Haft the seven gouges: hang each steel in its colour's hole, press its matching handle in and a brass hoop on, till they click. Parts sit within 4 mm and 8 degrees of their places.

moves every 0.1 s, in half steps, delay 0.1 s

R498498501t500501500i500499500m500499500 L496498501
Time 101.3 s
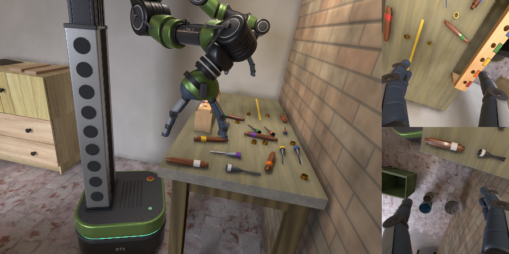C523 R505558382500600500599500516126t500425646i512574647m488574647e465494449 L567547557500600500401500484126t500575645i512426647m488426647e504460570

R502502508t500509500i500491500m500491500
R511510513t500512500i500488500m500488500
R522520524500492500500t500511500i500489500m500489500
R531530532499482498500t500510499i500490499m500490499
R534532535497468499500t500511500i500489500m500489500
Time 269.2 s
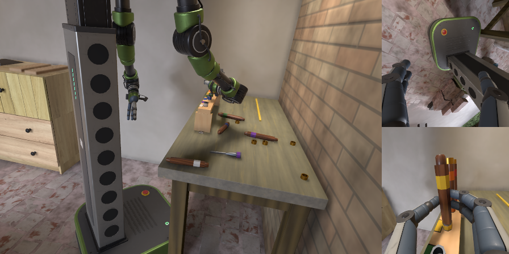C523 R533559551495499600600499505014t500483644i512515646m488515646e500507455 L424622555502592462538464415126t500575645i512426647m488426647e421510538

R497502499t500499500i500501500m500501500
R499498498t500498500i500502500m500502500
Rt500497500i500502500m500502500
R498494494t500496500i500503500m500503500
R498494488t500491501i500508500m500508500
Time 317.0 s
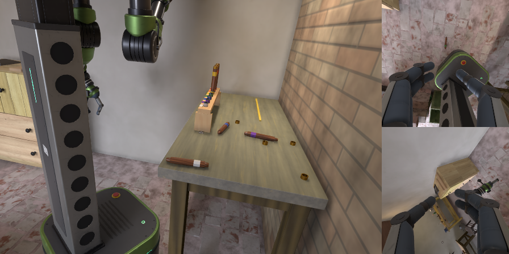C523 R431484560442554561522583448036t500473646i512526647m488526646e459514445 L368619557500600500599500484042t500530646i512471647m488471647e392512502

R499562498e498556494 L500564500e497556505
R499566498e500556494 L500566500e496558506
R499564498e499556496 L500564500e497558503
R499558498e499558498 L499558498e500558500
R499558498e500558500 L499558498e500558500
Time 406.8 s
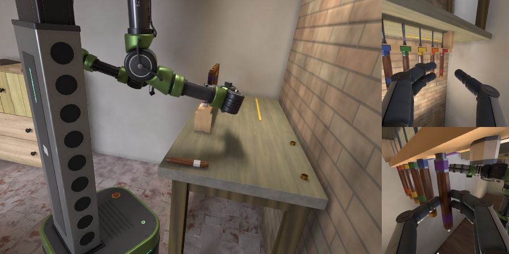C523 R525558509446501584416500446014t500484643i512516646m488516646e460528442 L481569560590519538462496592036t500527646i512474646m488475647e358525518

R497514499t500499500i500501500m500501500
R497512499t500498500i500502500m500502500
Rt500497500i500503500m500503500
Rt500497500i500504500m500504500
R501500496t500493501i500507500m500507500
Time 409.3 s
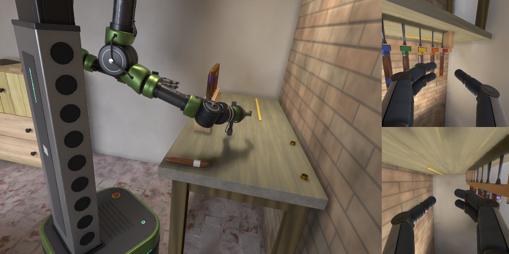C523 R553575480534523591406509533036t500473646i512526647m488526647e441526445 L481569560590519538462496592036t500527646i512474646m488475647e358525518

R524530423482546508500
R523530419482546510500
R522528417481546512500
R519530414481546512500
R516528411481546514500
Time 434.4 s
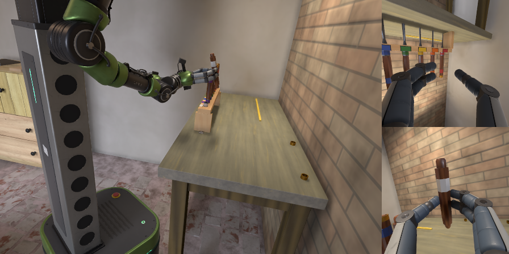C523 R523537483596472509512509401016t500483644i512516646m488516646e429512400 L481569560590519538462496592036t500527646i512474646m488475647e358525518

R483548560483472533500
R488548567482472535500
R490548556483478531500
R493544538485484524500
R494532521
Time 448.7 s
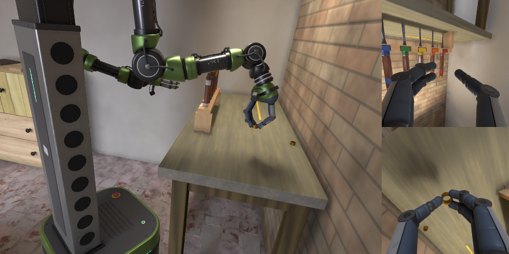C523 R562571443495600501417495555009t500487643i512515646m488512645e465528443 L481569560590519539462496592036t500527646i512474646m488475647e358525518

R434406590503468501500
R434408588503468501500
R436406588503468501500
R436404583503470501500
R434404584503470501500
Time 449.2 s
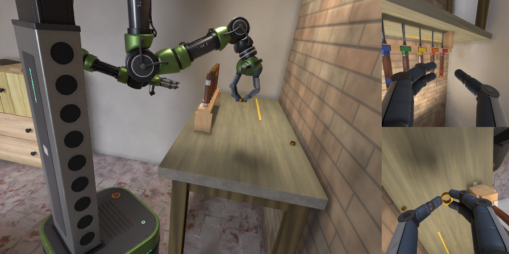C523 R549552460495600501407495535009t500487643i512515646m488512645e459528442 L481569560590519539462496592036t500527646i512474646m488475647e358525518

R433408585503470501500
R430416590503470501500
R426434597503468501500
R424452604503468501500
R424474604501468502500
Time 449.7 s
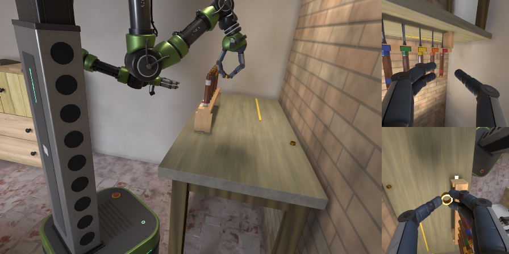C523 R536535478495600501401494515009t500487643i512515646m488512645e461528443 L481569560590519539462496592036t500527646i512474646m488475647e358525518

R429492598501472502500
R443508577501478502500
R458516553501484502500
R476514529
Rt500521490i500477489
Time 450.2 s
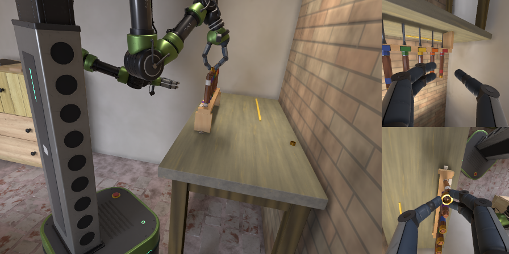C523 R523533495494600499400494497009t500487643i512515646m488512645e461528444 L481569560590519539462496592036t500527646i512474646m488475647e358525518

hold
hold
hold
R499506498498500501500
R499512496496500499500
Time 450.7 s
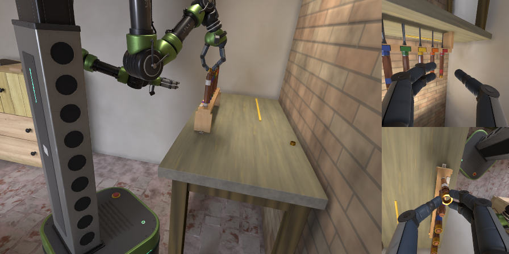C523 R522534497493600500400493495009t500487643i512515646m488512645e461528444 L481569560590519538462496592036t500527646i512474646m488475647e358525518

R499518496
R499520498t500516493i500483492m500487494
R499522498t500506498i500494498m500495498
R499522498t500499500i500501500m500501500
R497516499t500498500i500502500m500502500
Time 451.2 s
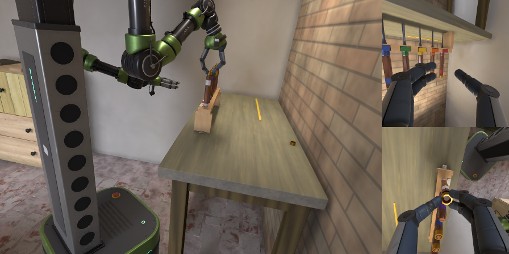C523 R522538496494600498400493495011t500485644i512515646m488512645e460528443 L481569560590519538462496592036t500527646i512474646m488475647e358525518

Rt500497500i500503500m500503500
Rt500497500i500504500m500504500
Rt500490500i500509500m500511500
R499500498t500492501i500507500m500510501
Rt500494501
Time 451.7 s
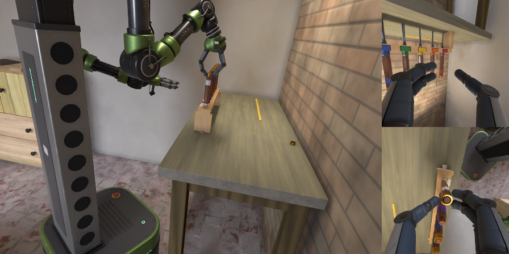C523 R522540497494600498400493495026t500478644i512522646m488520646e459528442 L481569560590519538462496592036t500527646i512474646m488475647e358525518

hold
R497496499
R497480497
R496466495t500503500i500497500m500496500
R498468494t500511500i500489500m500488500
R499480496
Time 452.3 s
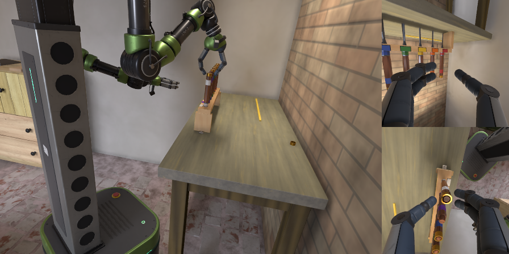C523 R522538496494600498400494495033t500475645i512525646m488525647e459528443 L481569560590519538462496592036t500527646i512474646m488475647e358525518

Rt500511500i500489500m500489500
Rt500503499i500497499m500497499
Rt500512495i500490497m500490496
R497498499t500501500i500499500m500498500
Rt500509497i500493498m500492498
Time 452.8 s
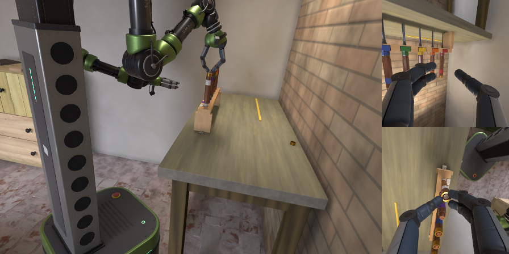C523 R522535496494600498400493495006t500489644i512512645m488511645e460528444 L481569560590519538462496592036t500527646i512474646m488475647e358525518

Rt500497503i500501502m500502502
Rt500503499i500497499m500497499
R497500499t500495503i500502502m500503502
R499510498
R499520498m500503501
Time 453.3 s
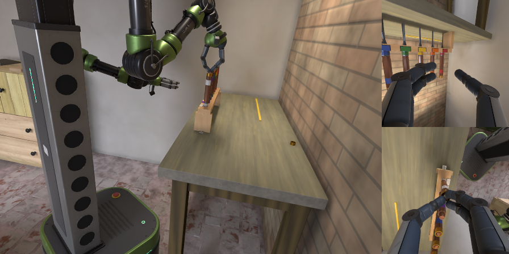C523 R522535496494600498400493495000t500491644i512509646m488508646e460528444 L481569560590519538462496592036t500527646i512474646m488475647e358525518

R499528498
R497530499
R497532499m500502501
hold
Rm500503502
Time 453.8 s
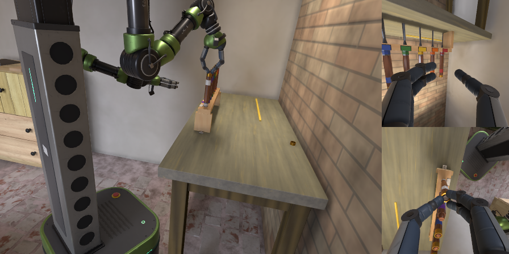C523 R521537496494600498400494495003t500489645i512510645m488509645e459528443 L481568560590518539462496592036t500527646i512474646m488475647e358525518

Rt500502499i500501501m500502501
Rt500505498i500498500m500499500
Rt500508497i500496499m500496499
R499524498t500512495i500492498m500493498
R501514497t500514494i500490497m500491497
R501508497m500491497
R499502498
R497492499t500511495i500498499m500491498
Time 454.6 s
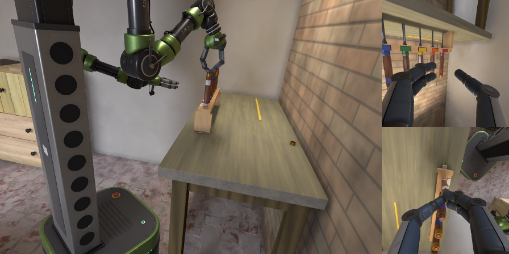C523 R522537496494600498400494495000t500492643i512503643m488509644e460528443 L481569560590519539462496592036t500527646i512474646m488475647e358526518

R497478499t500509496i500500501m500493498
R515460493502502499500t500503498i500501500m500499500
R544448486503504497500t500492503i500507503m500506503
R577460478505508496500t500484503i500514503m500514503
R604492471504508494500t500478503i500521503m500520503
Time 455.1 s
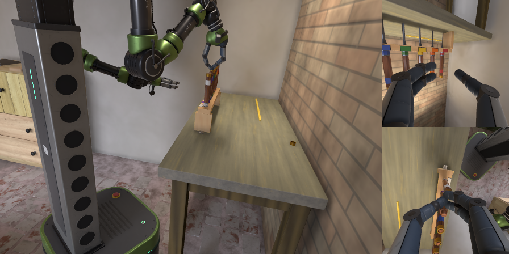C523 R523534496494600498400494495000t500496642i512505644m488505644e462528446 L481569560590519538462496592036t500527646i512474646m488475647e358525518

R614528468503510495500m500516501
R614560468501508496500
R609578467501508496500
R605588467501508496500
R605590467499510496500
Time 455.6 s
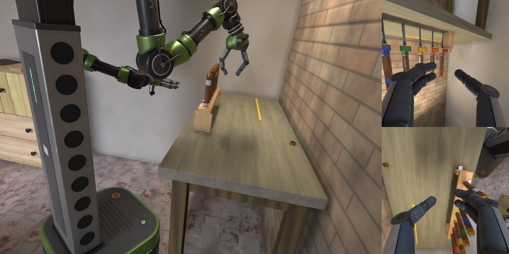C523 R545537490496600501400496501035t500473645i512526647m488525647e469527449 L481569560590519538462496592036t500527646i512474646m488475647e358525518

R607588466499510496500
R609588465499510496500
R607588466499510496500
R607590466501510496500
R605590467501510496500
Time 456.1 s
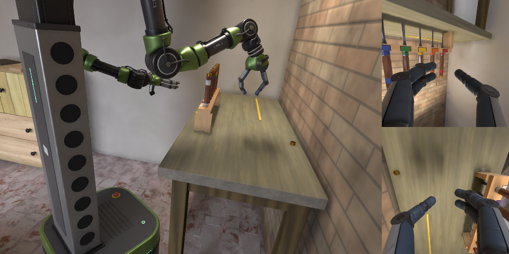C523 R567555484497600500400497508036t500473645i512526647m488526647e477526450 L481569560590519538462496592036t500527646i512474646m488475647e358525518

R602592465499510496500
R603592467499510496500
R607588466499510496500
R610580465499510496500
R610574463499510496500
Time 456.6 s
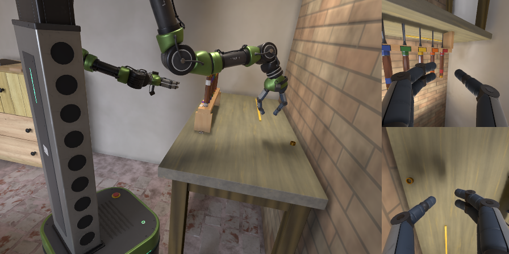C523 R588573477498600500401498515036t500473645i512526647m488526647e490522453 L481569560590519538462496592036t500527646i512474646m488475647e358525518

R605570460501508496500
R584564467501506497500
R555556476501504497500
R527542487
hold
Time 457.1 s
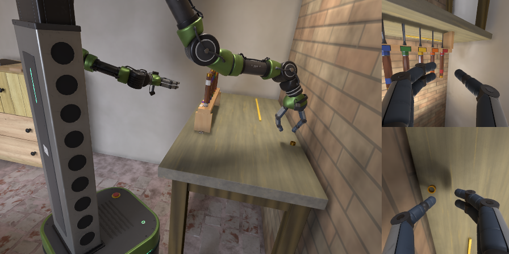C523 R608587470499600500402499520036t500473645i512526647m488526647e509513454 L481569560590519538462496592036t500527646i512474646m488475647e358525518

hold
hold
hold
hold
R497508499
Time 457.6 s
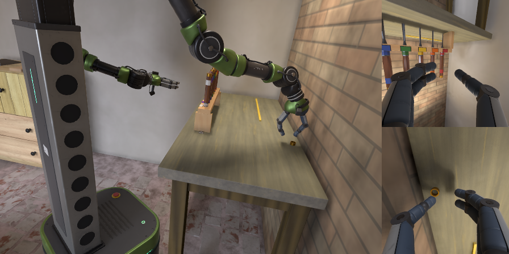C523 R609590470500600500402500521036t500473645i512526647m488526647e511511454 L481569560590519538462496592036t500527646i512474646m488475647e358525518

R497518499
R497532499500502500500
R498538501
R498536501
R498528501
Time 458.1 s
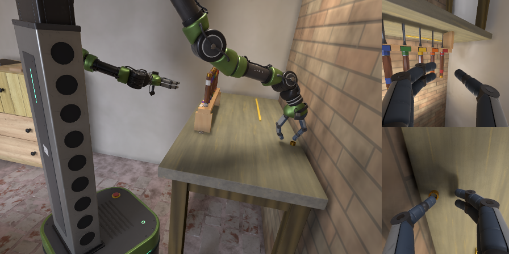C523 R609595470500600500402500522036t500473645i512526647m488526647e513510455 L481569560590519538462496592036t500527646i512474646m488475647e358525518

R490516501
R482506504
R470502505
R464500507
R463500508
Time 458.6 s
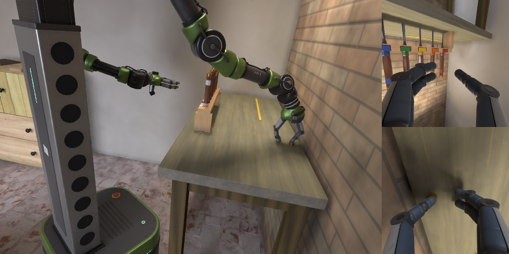C523 R607598470500600500402500522036t500473645i512526647m488526647e512510455 L481569560590519539462496592036t500527646i512474646m488475647e358525518

R468498506
R482490504
R497482499
R517476495
R531476492
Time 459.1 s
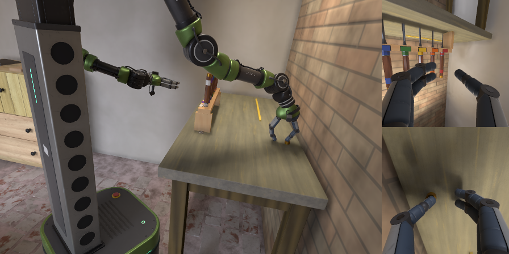C523 R603597471500600500402500522036t500473645i512526647m488526647e506514454 L481569560590519538462496592036t500527646i512474646m488475647e358525518

R537482490
R535488491
R523492493
hold
hold
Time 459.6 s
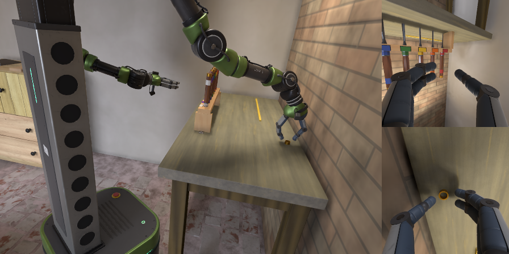C523 R610595470500600500402500522036t500473645i512526647m488526647e513510455 L481569560590519538462496592036t500527646i512474646m488475647e358525518

hold
hold
R500510500
R504522501499498498500
R504530501
R503528501
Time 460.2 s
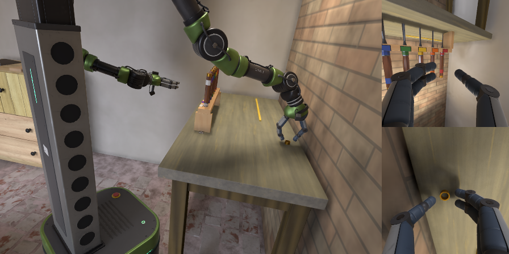C523 R610596469500600500402500521036t500473645i512526647m488526647e514509455 L481569560590519538462496592036t500527646i512474646m488475647e358525518

R500520500
hold
hold
Rt500504500i500495500m500496500
Rt500512500i500488500m500488500
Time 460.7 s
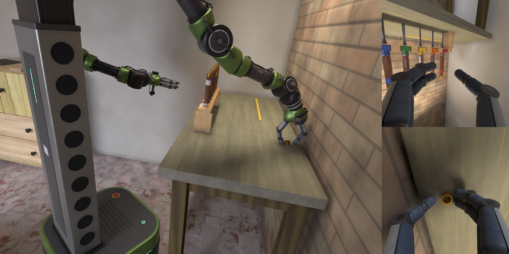C523 R611600470500600500402500521036t500473645i512527647m488526647e518506456 L481569560590519538462496592036t500527646i512474646m488475647e358525518

Rt500512500
Rt500510500i500488500m500489500
Rt500511496i500491497m500491497
Rt500521490i500484493m500484493
Rt500522488i500483492m500484492
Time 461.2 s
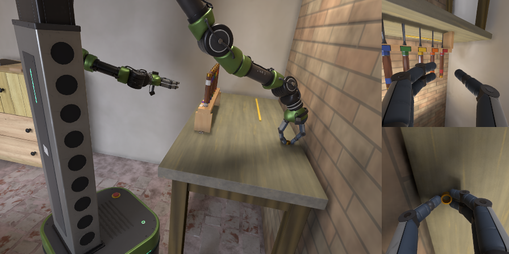C523 R611599470500600500402501521014t500484646i512516647m488515647e518506456 L481569560590519538462496592036t500527646i512474646m488475647e358525518

Rt500520490m500484493
Rt500521490i500482493m500483493
Rt500522489i500480492m500481492
hold
hold
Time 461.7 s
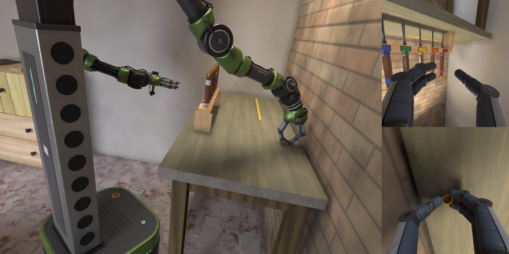C523 R611600470500600500402500521010t500487644i512515646m488513646e518506456 L481569560590519538462496592036t500527646i512474646m488475647e358525518

R496486499
R494470502
R477454514498498501500t500521489i500479491m500484493
R453448530496494501500
R418458547496490501500
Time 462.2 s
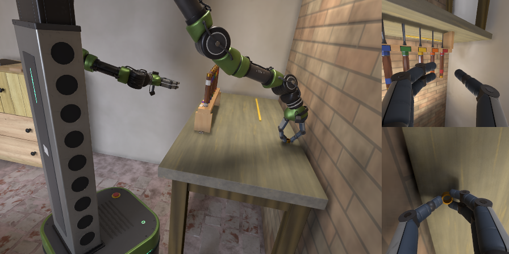C523 R611597470500600500402500521009t500487644i512516646m488512645e515508455 L482569560590519539462496592036t500527646i512474646m488475647e358525518

R392472557495486504500t500520490m500485493
R377480560495484504500
R372476558496484506500
R380454553499482504500
R394430549502480506500
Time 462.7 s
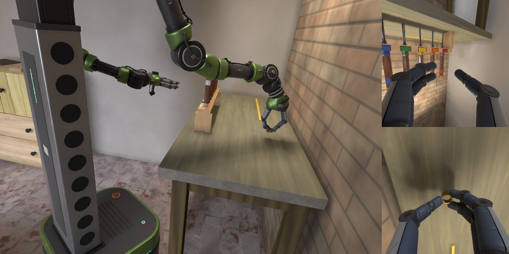C523 R591591480499600496401499512009t500487643i512516647m488510645e494520455 L481569560590519539462496592036t500527646i512474646m488475647e358525518

R409406544504480507500
R420392545504478507500
R424388543504480507500t500519491i500478490m500487495
R421388542504480505500
R414390540504482505500
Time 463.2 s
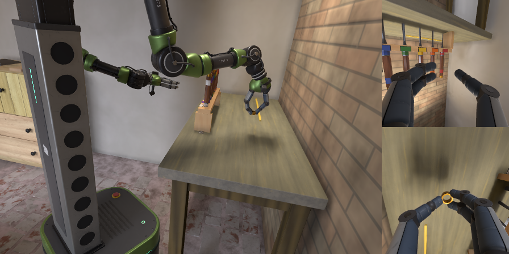C523 R573574490496600498400496498009t500487644i512516646m488510645e480525453 L481569560590519538462496592036t500527646i512474646m488475647e358525518

R412390541503482503500
R412390539503482503500
R414388538503484501500
R415388538503484501500
R415388538503486501500t500518492m500488495
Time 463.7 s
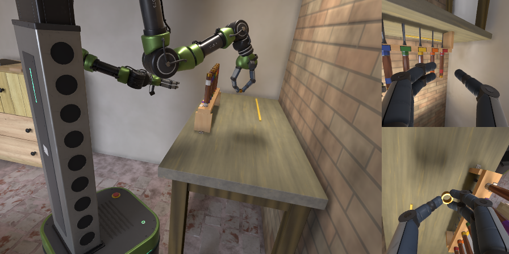C523 R555552498495600499401495486009t500487644i512516646m488510645e473526452 L481569560590519539462496592036t500527646i512474646m488475647e358525518

R410398539501484502500
R401414544501484502500
R393444547499484503500
R391470547499484503500
R411496537499488503500
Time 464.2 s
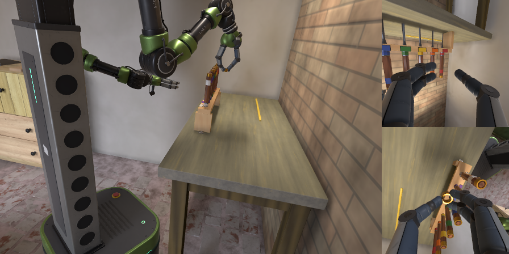C523 R537534506495600499403495475009t500487644i512516646m488510645e471526454 L481569560590519539462496592036t500527646i512474646m488475647e358525518

R436512525t500518492i500479490m500489495
R466514513501496502500
hold
hold
hold
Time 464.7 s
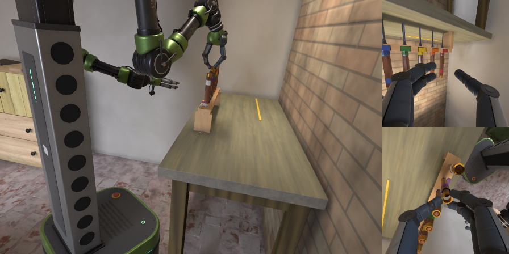C523 R525534511494600498405494470009t500487644i512516646m488510645e467527452 L481569560590519538462496592036t500527646i512474646m488475647e358525518

R497500499
hold
R497502499
R497508499497500497500
R497514497
R497518497
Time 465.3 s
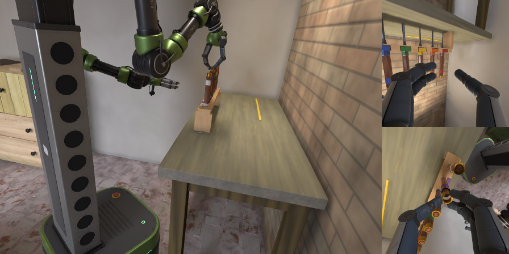C523 R525535511494600498405494470009t500487644i512516646m488510645e466527452 L481569560590519538462496592036t500527646i512474646m488475647e358525518

R497520499t500509497i500489496m500495498
R497522499t500500499i500499500m500499500
R499520498t500499500i500501500m500502500
Rt500498500i500503500m500503500
Rt500497500i500503500m500504500
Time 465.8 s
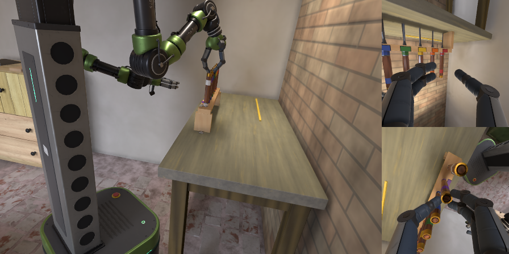C523 R524539511495600497405494470013t500485644i512518647m488511645e465527450 L481569560590519538462496592036t500527646i512474646m488475647e358525518

Rt500492500i500507499m500511500
Rt500490501i500508500m500513501
Ri500505500m500510501
hold
hold
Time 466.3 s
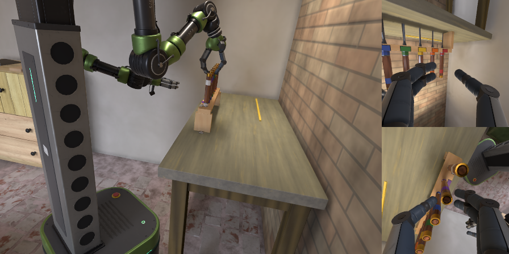C523 R525540511495600497405494470034t500474645i512526646m488525646e464527449 L481569560590519538462496592036t500527646i512474646m488475647e358525518

R497490499
R496472495
R496466495t500508500i500492500m500492500
Rt500512500i500488500m500489500
R499486496t500512500i500488500m500488500
Rt500503499i500498499m500498499
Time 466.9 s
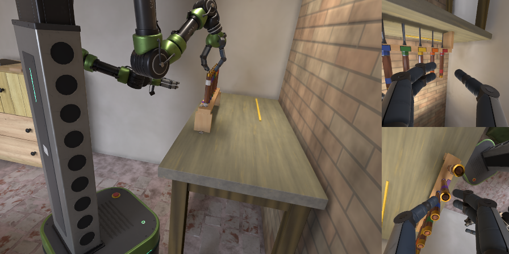C523 R524536510495600497405494470023t500480645i512520647m488520647e465527450 L481569560590519538462496592036t500527646i512474646m488475647e358525518

Rt500512495i500490497m500490497
Rt500502500i500498500m500498500
Rt500510497i500491498m500492498
Rt500517491i500486494m500486494
Rt500499501i500500501m500500501
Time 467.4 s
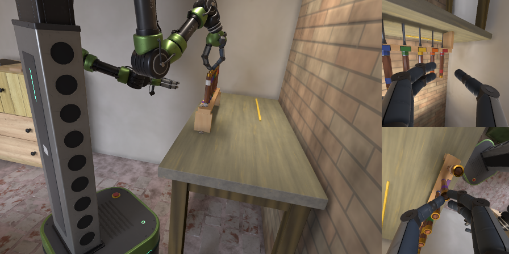C523 R524535510495600497405494470003t500491644i512511645m488511645e466527451 L481569560590519538462496592036t500527646i512474646m488475647e358525518

Rt500503499i500496499m500496499
R497504499t500491505i500505503m500505503
R497514499t500497502i500501501m500501501
R497524499t500494503i500504502m500504502
R497530499
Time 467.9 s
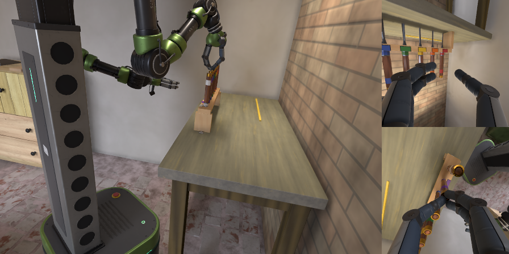C523 R524536510495600497405494470000t500492644i512508646m488508645e465527450 L481569560590519538462496592036t500527646i512474646m488475647e358525518

R497530499t500496502i500503501
Rt500495502m500502501
R499530498t500494503i500503502m500503502
Rt500495503
Rt500499501i500500501m500500501
Rt500502499i500497499m500497499
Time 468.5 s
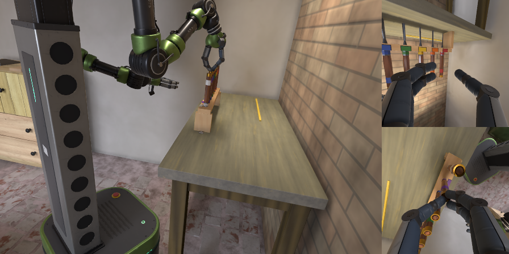C523 R524537510496600498405496470000t500492643i512508645m488508645e465527450 L481569560590518539462496592036t500527646i512474646m488475647e358525518

R499528496t500504499i500496499m500496499
R499520496
R499510498t500506498i500495499m500495499
R499504498t500501500i500499500m500498500
R499498498t500499501i500501501m500500501
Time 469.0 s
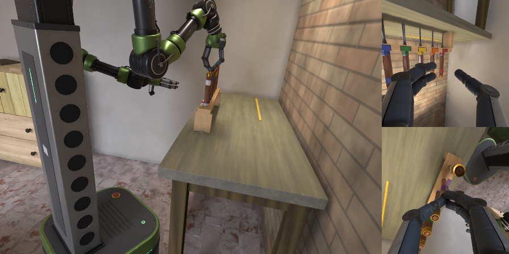C523 R524537510496600498405495470000t500494642i512505644m488507644e465527450 L481569560590519539462496592036t500527646i512474646m488475647e358525518

R499484496
R499466498501500497500
R504438507508500493500t500501500i500499500m500499500
R512414517519500486500t500491502i500508501m500507501
R519398527526500477500t500482502i500517501m500516501
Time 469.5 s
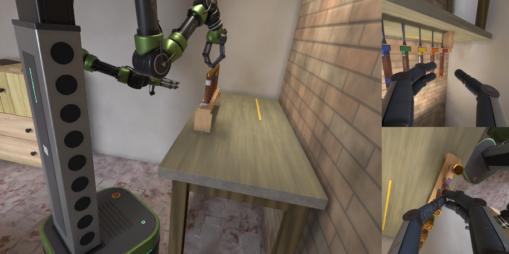C523 R525531511497600499405497470000t500494643i512506645m488507645e466527452 L481569560590519539462496592036t500527646i512474646m488475647e358526518

R526392536533500473500t500475502i500524501m500523501
R527392540535500470500t500480501i500520501m500520501
R529398539533500473500
R523416533525500479500
R519436526
